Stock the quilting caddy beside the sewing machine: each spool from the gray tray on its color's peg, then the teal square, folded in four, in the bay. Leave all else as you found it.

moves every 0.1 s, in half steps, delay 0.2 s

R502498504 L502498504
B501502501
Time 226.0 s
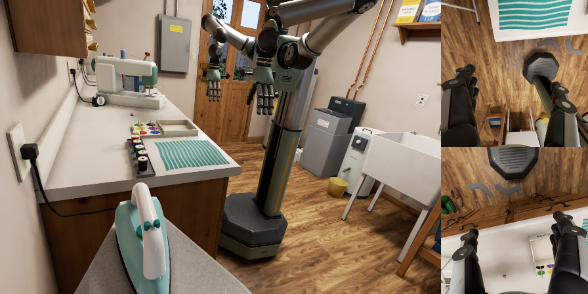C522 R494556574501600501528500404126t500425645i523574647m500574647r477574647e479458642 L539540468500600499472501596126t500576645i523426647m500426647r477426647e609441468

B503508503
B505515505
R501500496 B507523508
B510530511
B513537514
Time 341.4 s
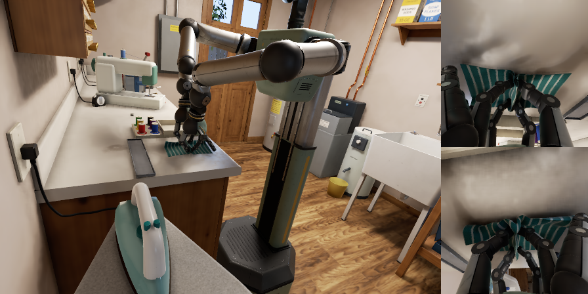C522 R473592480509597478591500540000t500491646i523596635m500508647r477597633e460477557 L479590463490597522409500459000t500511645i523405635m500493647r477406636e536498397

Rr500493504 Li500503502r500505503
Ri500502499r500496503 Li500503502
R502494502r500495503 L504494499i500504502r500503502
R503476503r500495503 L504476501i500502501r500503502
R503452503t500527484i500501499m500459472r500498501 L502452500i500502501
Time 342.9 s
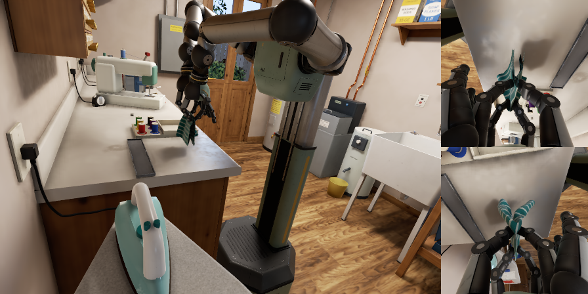C522 R474558480509597478592500540000t500491646i523582643m500508648r477580644e465456565 L479556463491597522409500459000t500511645i523419644m500494647r477420645e538476396

Ri500498501 L502500500
Ri500498501 Li500501500
Ri500498501
hold
Ri500499500
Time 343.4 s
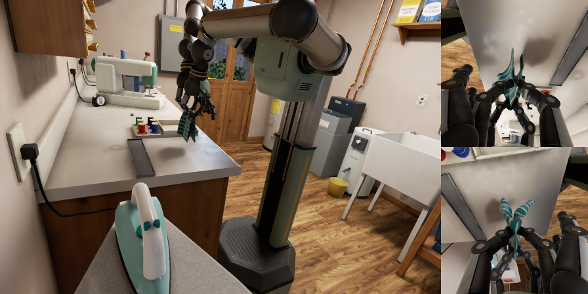C522 R473556480510597478591500540000t500491646i523579645m500508648r477578645e466455566 L479554463491597522409500460000t500511645i523422645m500494647r477422645e538475396

hold
hold
hold
hold
hold
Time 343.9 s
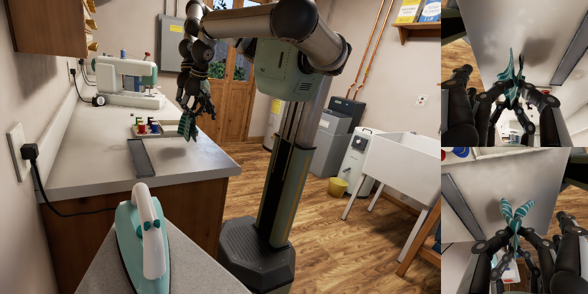C522 R474556480510597478591500540000t500491646i523578645m500508648r477578645e466455566 L479554463491597522409500460000t500511645i523422645m500494647r477422645e538475396

hold
hold
hold
hold
hold
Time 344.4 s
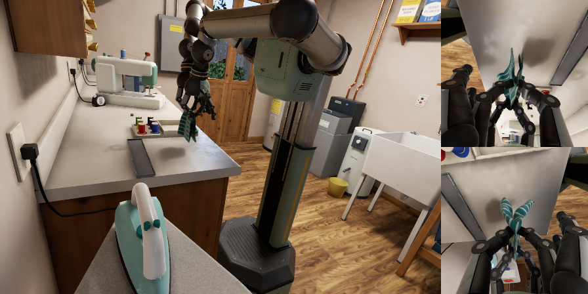C522 R474556480510597478591500540000t500491646i523578645m500508648r477578645e466455566 L479554463491597522409500460000t500511645i523422645m500494647r477422645e538475396

hold
R490498518497500503500 L490498516499500504500
R478498536494500507500 L478498536496500507500
R463496557493500513500 L462496559493500513500
R451496573492498517500e508498575 L453494574492500517500
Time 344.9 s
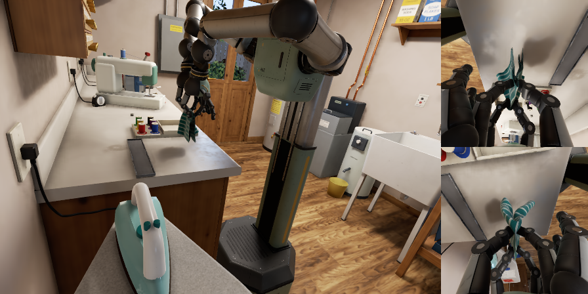C522 R473556481509597478591501540000t500491646i523578645m500508648r477578645e466455568 L478554464490597522409499460000t500511645i523422645m500494647r477422645e537475397

R445496580492498519500e512502587 L448494579492498519500
R448496577492498519500e515510587 L448496577492498519500
R448496577492500519500e516528594 L448496577491498521500
R449496573492500517500e516544596 L449496575491498521500
R447496574492498517500e523546591 L449494575491498521500
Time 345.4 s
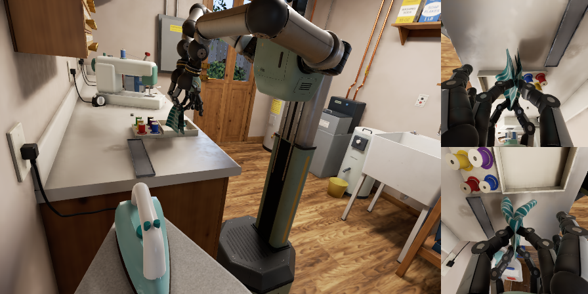C522 R459555499495595470589518541000t500491646i523578645m500508648r477578645e468456590 L464553483476596515410483460000t500511645i523422645m500494647r477422645e524474412

R449500575494498519500e529554592 L449496573492498519500
R451504573493500521500 L451502571492498519500
R459512563492500517500 L459510563494500519500
R477528540e520548541 L477528540497500512500
R492544519502500500500e499538512 L495544515500500502500e490524525
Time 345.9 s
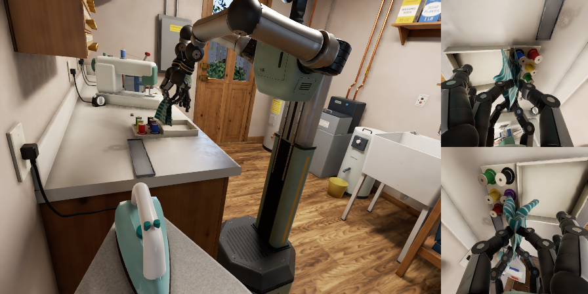C522 R443555520479590463584536540000t500491646i523578645m500508648r477578645e476469616 L449553503459591506415465460000t500511645i523422645m500494646r477422645e513472435

R505548505505500497500 L507548504503500497500e494524509
R514546501504500493500 L516548502506500493500
R523544507507500485500 L525544510507500485500
R531540515511500480500 L532540513509500479500
R535534516511500478500 L535534516511500478500
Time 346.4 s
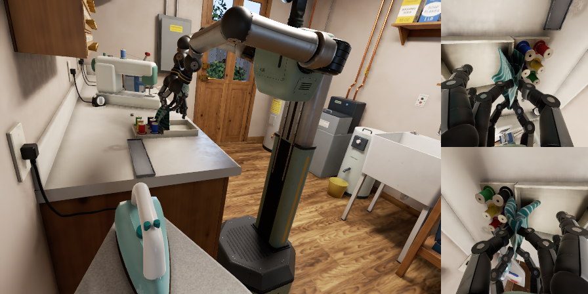C522 R441566526479590463584536540000t500491646i523578645m500508648r477578645e477477621 L447564510458590507416464460000t500511645i523422645m500494646r477422645e510478442

R540534515511500476500 L540532515511500476500
R542528515511500476500 L542528515511500476500
R544524516509500477500 L543524518511500478500
R543524518509500479500 L543524518511500480500
R535526516508500483500 L536526514508500483500
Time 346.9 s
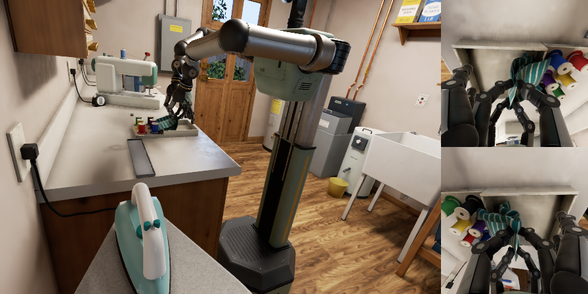C522 R450576531499596472589514543000t500491646i523578645m500508648r477578645e473478616 L456574514478596516410486458000t500511645i523422645m500494647r477422645e510486441

R526530510507500489500 L526530510504500491500
R513530505e493520494 L515530505503500497500
R508518502e498518502 L508518502
hold
R502498498 L504498499
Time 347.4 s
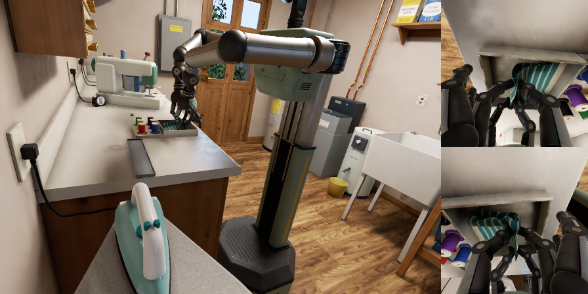C522 R458585534511597478590499543000t500491646i523578645m500508648r477578645e472482614 L464583518490597522410500457000t500511645i523422645m500494647r477422645e509493441

R502498498
hold
hold
R502498498 L503498497
R503498497 L503498497
hold
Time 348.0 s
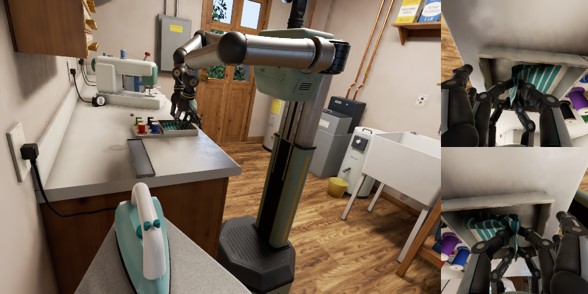C522 R458585534511597478590500543000t500491646i523578645m500508648r477578645e472483614 L464583518490597522410501457000t500511645i523422645m500494647r477422645e510494441

hold
hold
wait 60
R506500501m500476488 L506502499t500473484m500539471
R510502502500500502500t500510495i500506497m500483492r500506497 L510504502t500480489i500493497m500530481r500494497
R511504505t500500498i500516491m500496497r500516491 L512504503t500494496i500483491m500510494r500483490
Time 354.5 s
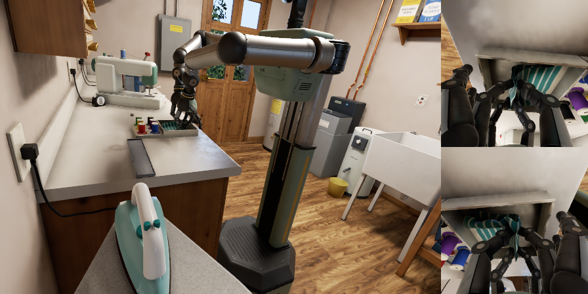C522 R458585534511597478590500543000t500491646i523578645m500508648r477578645e472483614 L464583518490597522410501457000t500511645i523422645m500493647r477422645e510494441

R511504505t500494499i500517490m500505499r500520488 L509504504t500504500i500481489m500494500r500482489
R511504505t500493499i500513491m500507499r500517489 L510506502500500502500t500505500i500485490m500492500r500487491
R511504505t500493500i500511492m500507500r500511492 L510506502t500506501i500491492m500491500r500489491
R512504503t500496500i500508494m500504500 L510504502t500503501i500494495m500495501
R512502503i500505496 L510500502t500502500m500498500
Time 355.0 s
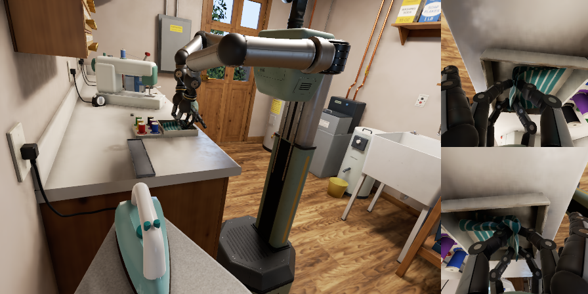C522 R460587535510597478590500543007t500487645i523594636m500511646r477597634e472484616 L466585519490597522410500457006t500513644i523403634m500490646r477405635e510495441

R508484502t500498500m500502500 L508482502t500502500m500498500
R502464498 L502460498m500499500
R500450498i500502498 L501444496
R500442498t500498500m500502500 L502438492t500502500m500498500
R494434501t500495500m500505500 L504430472t500505500m500495500
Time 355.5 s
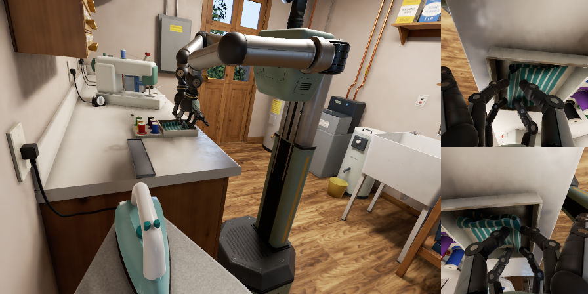C522 R462584536510597478590500543016t500483645i523601631m500516647r477602630e474483617 L467582519489597522410500457016t500517645i523398630m500484647r477398629e510493440

R487430503t500492500m500508500 L511428451t500508500m500492500
R481420504t500489500m500510500e509468504 L512426437t500511500m500490500e520450447
R478418505t500488500m500511500e510466502 L515426434t500512500m500489500e524440448
R482434506t500488500m500511500 L514440446t500512500m500488500e525440461
R489452506t500488500m500512500 L510458463t500512500m500488500e517458477
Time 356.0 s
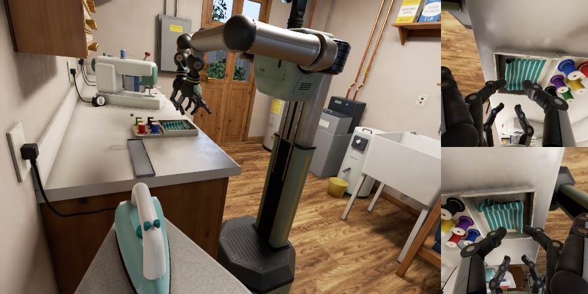C522 R458566537510597478590501543031t500475645i523601631m500524647r477602629e477477620 L468563510489597522410499457030t500525645i523398629m500476647r477398629e513482431

R497476505t500488500m500512500 L506478483t500512500m500488500
R500492502t500490500m500509500 Lt500510500
L502500498m500495500
hold
hold
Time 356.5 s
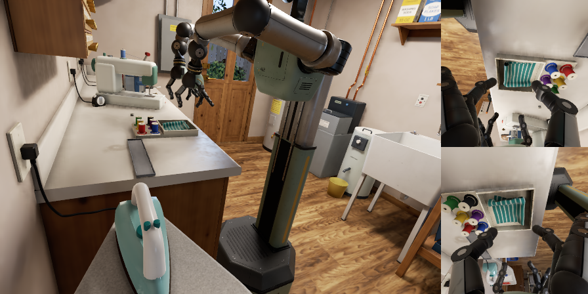C522 R455555538510597478590500543064t500459645i523601631m500541647r477602629e478473621 L470554501489597522410500457064t500541645i523398629m500459647r477398629e517473424

hold
L504498499
hold
hold
hold
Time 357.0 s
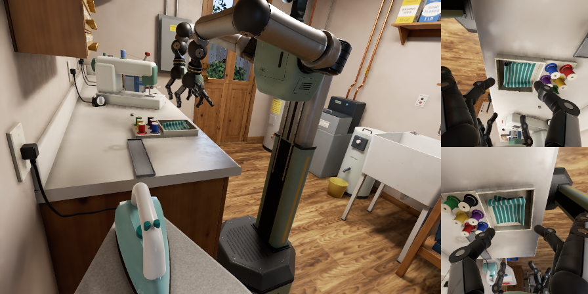C522 R455555538510597478590500543069t500456645i523601631m500543647r477602629e478473621 L470554501489597522410500457069t500544645i523398629m500458647r477398629e517473424

hold
hold
hold
hold
hold
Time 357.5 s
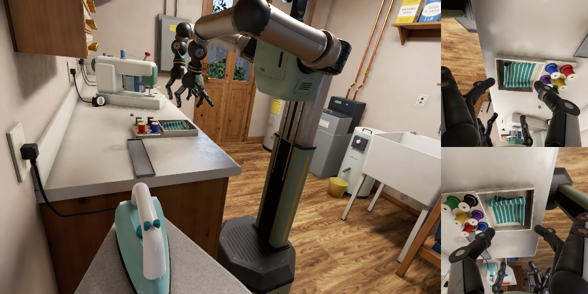C522 R455555538510597478590500543069t500456645i523601631m500543647r477602629e478473621 L470554501489597522410500457069t500544645i523398629m500458647r477398629e517473424

done
